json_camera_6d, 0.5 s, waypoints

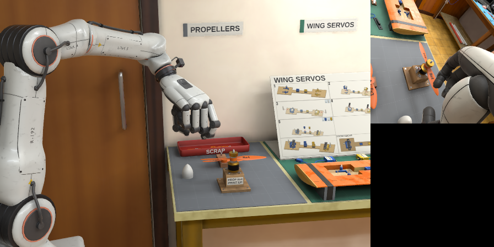R 28 43 1167, 4 95 29, 78 15 -61, 26, tips 23 34 154, 24 100 156, 9 62 105, -14 57 94, -30 56 85. Camera 517, -3 -96 -29
{"arm": {"position": [0.028, 0.043, 1.167], "rotation": [0.629, -0.256, 0.734, 0.776, 0.153, -0.612], "gripper": 0.026, "thumb": [0.023, 0.034, 0.154], "index": [0.024, 0.100, 0.156], "middle": [0.009, 0.062, 0.105], "ring": [-0.014, 0.057, 0.094], "little": [-0.030, 0.056, 0.085]}}

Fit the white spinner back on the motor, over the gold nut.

{"arm": {"position": [0.010, 0.046, 1.177], "rotation": [0.874, -0.173, 0.455, 0.485, 0.238, -0.841], "gripper": 0.026, "thumb": [0.023, 0.033, 0.154], "index": [0.024, 0.100, 0.156], "middle": [0.009, 0.062, 0.105], "ring": [-0.015, 0.057, 0.094], "little": [-0.030, 0.056, 0.085]}}
